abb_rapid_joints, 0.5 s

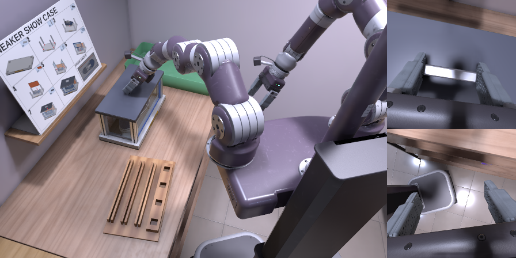R joints -12 8 44 107 59 30 55, 352 -31 279, -2 43 -90, 99 -12 -7, 94. L joints 11 55 51 19 134 -39 83, 633 400 195, 29 51 -81, 87 -49 1, 75. Torso joints 869. Base. Camera -407 461 993, 66 -23 -71, -26 -96 7
T_ROB_R: MoveAbsJ [-11.6,7.7,44.0,106.8,58.6,30.1,55.5], vmax, fine, tool0;
T_ROB_R: g_MoveTo 94.0;
T_ROB_L: MoveAbsJ [10.7,55.1,51.3,18.9,134.1,-38.6,82.7], vmax, fine, tool0;
T_ROB_L: g_MoveTo 74.8;
Set_torso [869.1];
Set_base [0.0,0.0,0.0];

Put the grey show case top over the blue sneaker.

T_ROB_R: MoveAbsJ [-11.5,7.8,44.0,106.8,58.5,30.2,55.6], vmax, fine, tool0;
T_ROB_L: MoveAbsJ [10.6,55.9,51.0,18.6,133.7,-38.5,83.1], vmax, fine, tool0;
T_ROB_L: g_MoveTo 64.6;
Set_base [0.2,-0.1,0.0];
